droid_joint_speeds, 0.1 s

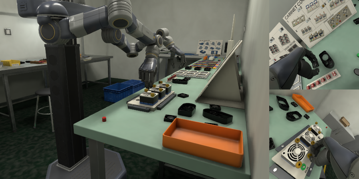R joints -16 101 -116 70 99 -105 162, 432 24 47, 0 0 -100, 14 -99 0, 14, tips 15 33 125, 23 64 126, 6 59 126, -10 40 65, -21 39 59. L joints 88 70 -71 106 67 -76 10, 453 404 99, 0 0 -100, -100 0 0, 24, tips 15 -27 124, 23 -66 125, 6 -67 126, -10 -40 66, -22 -39 59. Torso joints 476. Base. Camera 775 -791 267, -45 85 -26, 88 47 0

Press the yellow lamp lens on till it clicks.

[0.00, 0.00, 0.00, 0.00, 0.00, 0.00, 0.00, 0.96, 0.000, 0.038, 0.006, 0.000, -0.034, 0.006, 0.000, -0.028, 0.011, 0.000, 0.000, 0.000, 0.000, 0.000, 0.000, 0.00, 0.00, 0.00, 0.00, 0.00, 0.00, 0.00, 0.75, 0.000, 0.000, 0.000, 0.000, 0.000, 0.000, 0.000, 0.000, 0.000, 0.000, 0.000, 0.000, 0.000, 0.000, 0.000, 0.000, 0.000, 0.000, 0.00]
